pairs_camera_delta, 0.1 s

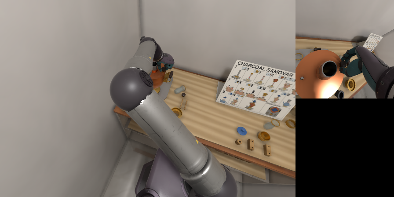R 94 -177 806, 0 51 86, 89 -40 24, 21, tips 15 28 125, 24 64 126, 7 64 126, -10 42 57, -22 41 52. Base. Camera 857, 0 -51 -86

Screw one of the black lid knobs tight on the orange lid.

position x=+0 y=+0 z=+0 rotation rx=-0.1 ry=-12.9 rz=-21.2 grip=+6 thumb thumb_x=+0 thumb_y=-2 thumb_z=+0 index index_x=+0 index_y=+4 index_z=+0 middle middle_x=+0 middle_y=+4 middle_z=+0 ring ring_x=+0 ring_y=+0 ring_z=+0 little little_x=+0 little_y=+0 little_z=+0 | base forward=+0 left=+0 turn_left=+0.0
